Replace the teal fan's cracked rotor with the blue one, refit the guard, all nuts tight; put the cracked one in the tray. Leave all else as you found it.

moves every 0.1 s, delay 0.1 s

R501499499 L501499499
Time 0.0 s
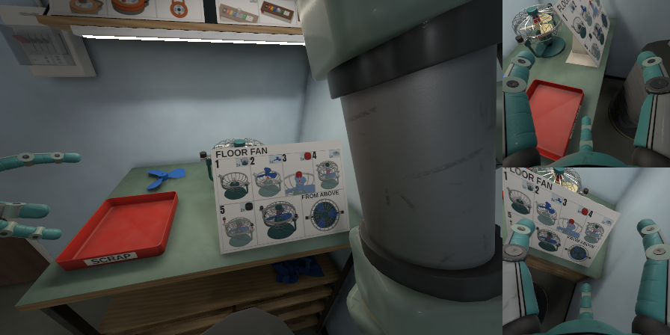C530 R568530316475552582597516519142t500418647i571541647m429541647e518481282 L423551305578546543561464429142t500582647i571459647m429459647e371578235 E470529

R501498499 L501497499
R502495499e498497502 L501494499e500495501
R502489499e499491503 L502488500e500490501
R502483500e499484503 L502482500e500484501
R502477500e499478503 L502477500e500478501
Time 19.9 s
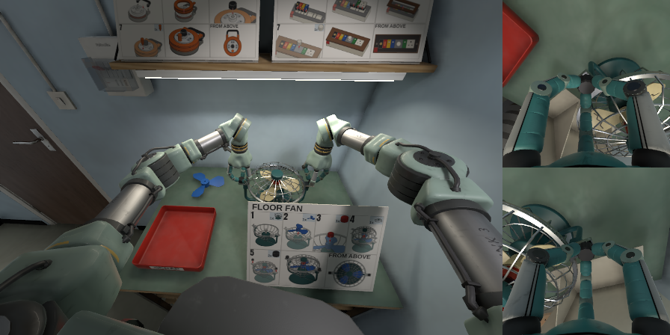C541 R570631373500600500574500433020t500482645i515509645m484509645e588560305 L494631377500600500506500600019t500518645i515491645m485490645e441581331 E513541

R500498496500429500500t500518491i480485486m523489486 L500498499500425500500e505499501
R499498496500429500500 L500497499500425500500e506499501
R500498496500429500500 L500497499500426500500e505498501
R500498496499429500500i479486486m522489486 L500498499500426500500
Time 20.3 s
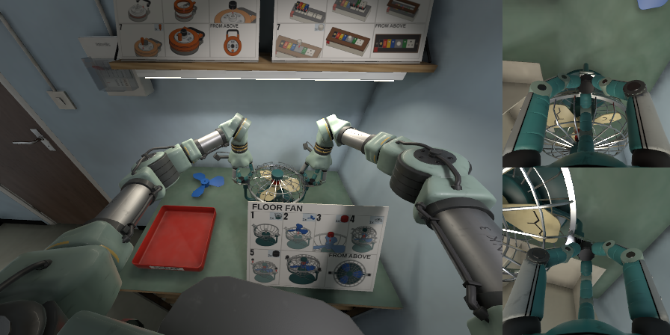C541 R569630373500600500600500504020t500482645i516508645m485509645e588559305 L495631377500600500432501573019t500518645i515491645m485491645e441580331 E513541

R500498497499429500500t500517491m521488487 L500498499500426500500e505499501
R500498497499429500500 L500498499500425500500
R500498497500429500500i480486487 L500497499500426501500e505497501
R500498496500444500500 L500498498500441501500
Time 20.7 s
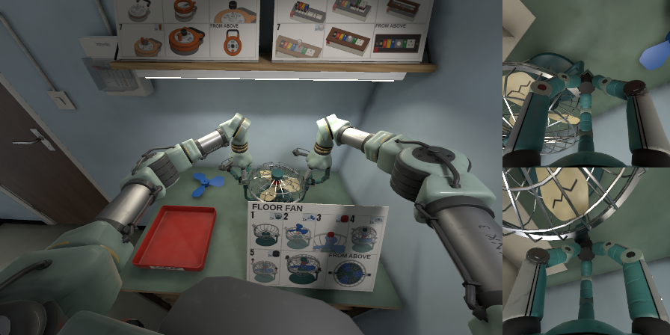C541 R569630373500600500569500572020t500482645i516509645m485509645e587558305 L495631377500600500400500501019t500518645i515492645m485491645e441581331 E513541

R500498496500465500500t500515492i482487488m519490488 L500498498500463500500t500482491i476511485m521516485
R500497496t500507497i491494496m509495496 L500497498t500492497i489505495m510508495e504496502
Rt500499500i500500501m499500500 L500497498501494500500t500501500i501500500m500499500e503494502
Rt500498500i501501500m499501500 Lt500501500i502499500m499499500
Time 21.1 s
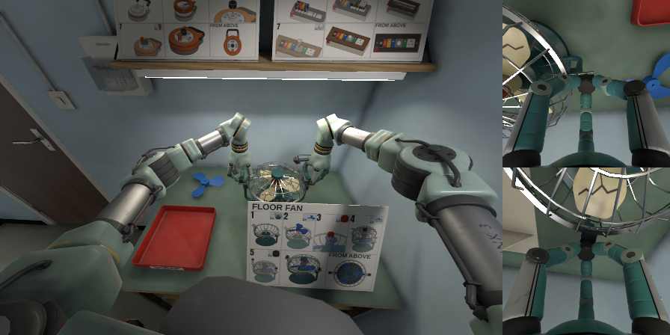C541 R569630373500600500536500593021t500482645i516509646m484510646e587558305 L495630377500600500408500461020t500519646i516491646m484491646e441580331 E513541

R500497497t500497500i503501500m498501500 Lt500502500i502499500m498499500
Rt500496500i503501499m498501499 L500498498500500500500t500503499i502498499m497499499
R500498497i503501499m497501499 Lt500503499
Rm498501500 Lt500502500i502499500m498499500
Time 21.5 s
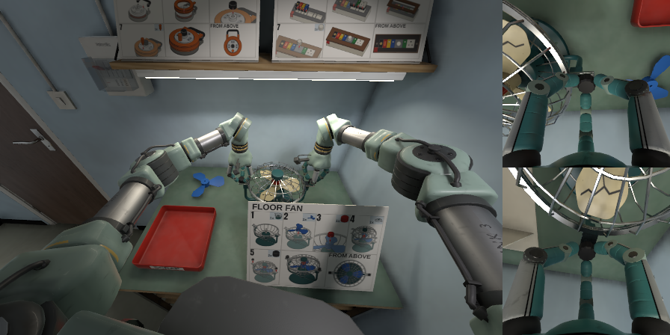C541 R569630373500600500535500594028t500478646i519511646m481511646e587558305 L495630377500600500408500460027t500522645i518490645m482489646e440579332 E513541

Rt500498500i503501500m498501500 Lt500502501i503498501m497498501
Rm498501501 Lt500502501i503498501m497498501
Rt500498501i502501501m498501501 Lt500502501i503498501m497499501
Rt500498501m498501501
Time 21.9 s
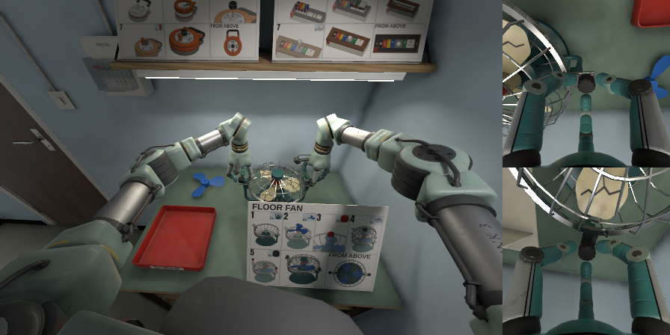C541 R569630373500600500535500594036t500474646i522513646m478513646e587558305 L495630377500600500408500460034t500526647i521488646m478487647e441579332 E513541

R501499497i501501501
Li502498501
hold
Li502498501
R500499498 Li502498501
hold
Li502498501
R500498497500507500500 L500497498500507500500
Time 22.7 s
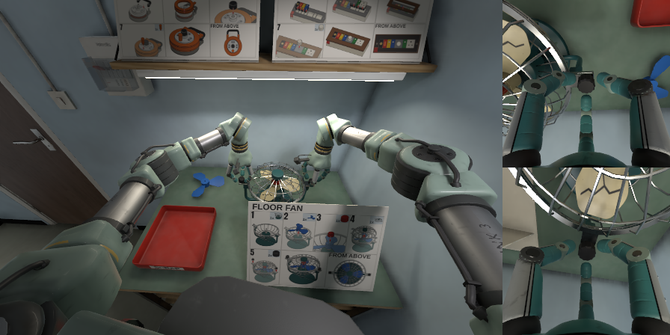C541 R570630373500600500535500594036t500474647i523513647m477513647e587558305 L495630377500600500408500460035t500526647i522488646m478487647e441579332 E513541

R500493498500527500500 L501493498500528500500i502498501e500479504
R500490498500548500500 L500490498500551500500e498470505
R500490498501563500500 L500490499500567500500e500470505
R500494497501570500500 L499493498500574500500t500501500i499501499
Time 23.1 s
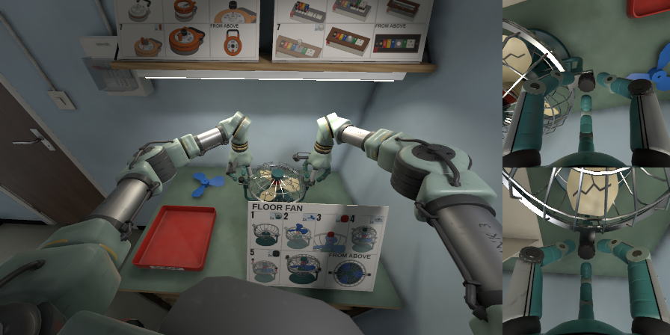C541 R569628373500600500562500578036t500474647i523513647m477513647e587557305 L495628377500600500400500492037t500526647i524486647m478487647e439572333 E513541

R500497497500573500500 L500496498500576500500
R500498498500574500500e495509502 L500498498500577500500
R500499498500575500500 L500498499500578500500
R500499497500575500500 L500499499500578500500
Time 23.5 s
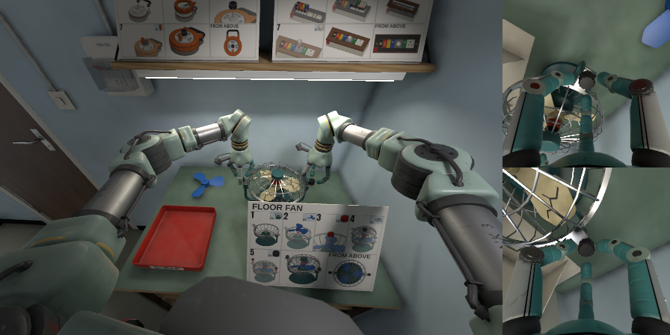C541 R569627374500600500599500511036t500474647i523513647m477513647e587558305 L495628377500600500427500568036t500527647i523487646m478487647e439567333 E513541

R500499497500575500500 L500498499500578500500
R500498497501574500500 L500498498500578500500
R500498497500574500500 L500498498500578500500
R500498497500575500500 L500498498500578500500
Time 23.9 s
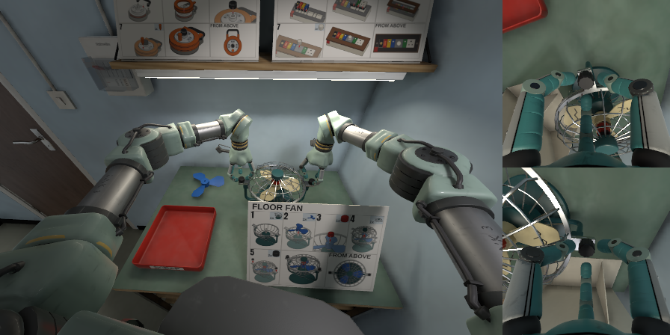C541 R569627373500600500577500436036t500474647i523513647m477513647e588559305 L495627377500600500503500600036t500527647i523487646m478487647e439562333 E513541

R500499497500575500500 L500498498500578500500
R500499497500575499500 L500499498500578500500
R500499497500574499500 L500499498500578500500
R500499497500574500500 L500499498500578500500
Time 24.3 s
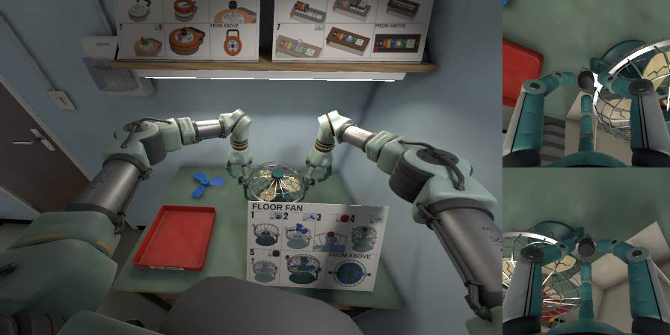C541 R570627373500600500506500400036t500474647i523513647m477513647e588560305 L495627377500600500577500564036t500527647i523487646m478487647e439558334 E513541

R500499497500574500500 L500498498500578500500
R500499497500575500500e494510501 L500498499500578500500
R500498498500575500500 L500498499500579500500e506498501
R500498498500575500500 L500498499500579500500
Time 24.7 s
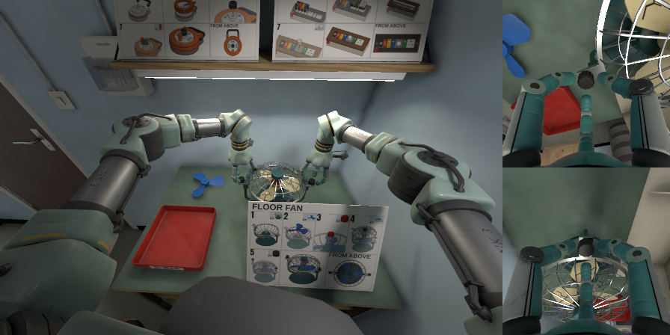C541 R569628373500600500432500427036t500474647i523513647m477513647e588562305 L495628377500600500599500484036t500527647i523487646m478487647e440555334 E513541

R500499498500574500500 L500499498500578500500
R500500497500574499500 L500500498500578500500
R500505497500574499500 L500505498500578500500
R499508497500568500500t500505500i496497500m504498500 L500508498500571500500t500495500i496502500m504502500
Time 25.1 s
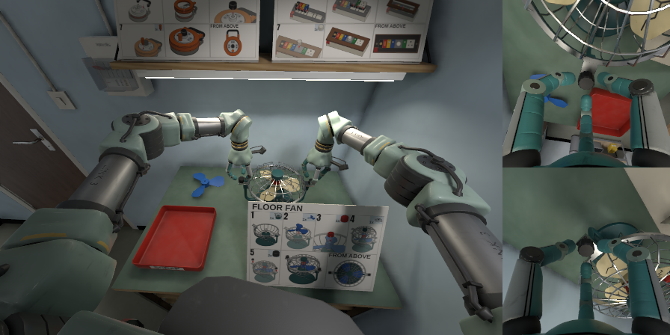C541 R570628373500600500400500499036t500474647i523513647m477513647e588564305 L495628377500600500553500415036t500527647i523487646m478487647e440554334 E513541

R500508497500547500500 L500507498500549500500
R500504498500524500500t500505500i495497500m504498500 L500504499500525500500t500495500i496502500m504502500
R500501498500507500500t500502499i497499499m502499499 L500501499500508500500t500496500i496502500m504502500
R499499497501499500500t500512495i484492492m515491492 L500499498500500500500t500493497i492505496m509505496
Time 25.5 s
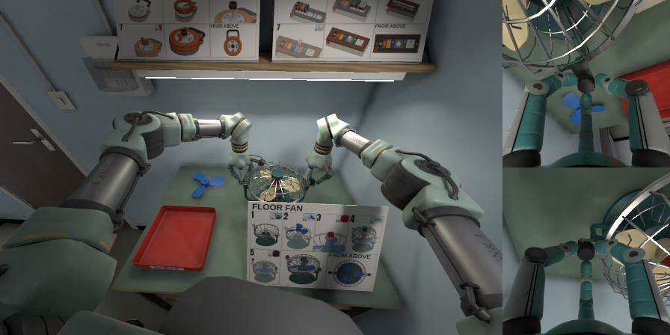C541 R570630373500600499412500547027t500479647i519510647m481511647e587567305 L495630377500600500504500400027t500521647i519489646m481489647e440554334 E513541

R499499497501497500500t500523488i473485482m527484482 L500499498500497500500t500481491i478513487m523513486
R500498497500490500500t500525486i471483479m529483480 L500498498500490500500t500482491i479512487m522513486
R500498497500471500500t500521488i475485483m524486484 L500498498500469500500t500487494i484509492m516510491
R500497497500451500500t500520489i476486484 L500497498500448500500t500487494i484509491m517511490
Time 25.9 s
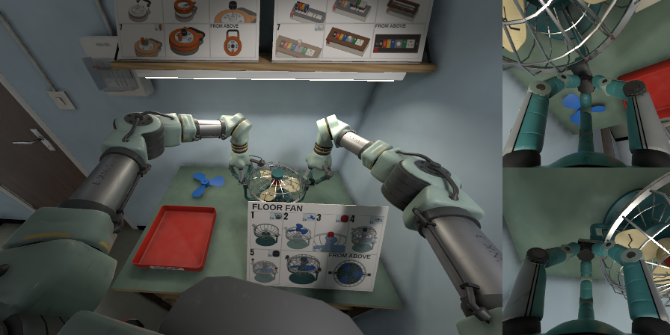C541 R569631373500600500409500541020t500482645i515509645m484508645e588566305 L495630377500600500510500400020t500518646i515491645m485490645e440555334 E513541

R500497498500437500500 L500498498500433500500
R500497498500430500500i477484484m525487484 L500498498500427500500i483509491
R500497498500428500500t500522488i475483482m527486482 L500498498500424500500t500484492i481510489m519513488
R500498498500427500500t500525486i472481479m530485479 L500498498500423500500t500483491i479512487m521514486
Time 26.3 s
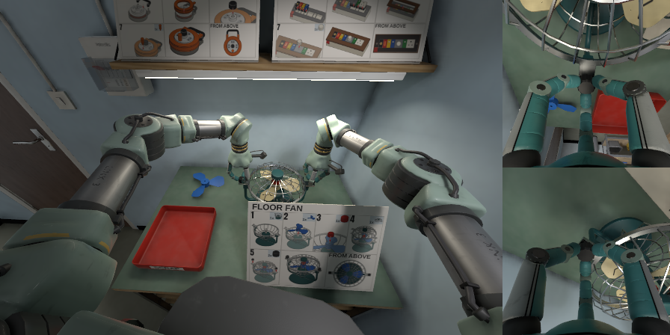C541 R569631373500600499403500477020t500482645i515509645m484508645e588565305 L495630377500600500571500430020t500518646i516491645m485490645e440556334 E513541

R500498498500427501500t500525485i471481477m531484478 L500498498500423500500t500482491i477512486m522514486
R500498497500427500500t500524486i472481478m530485479 L500498498500423500500
R499497498500427500500i473481479m529485480 L500498498500422500500i478512487m521514486e503513500
R499497497501426500500t500523487 L500498498500422500500t500483491i479511487
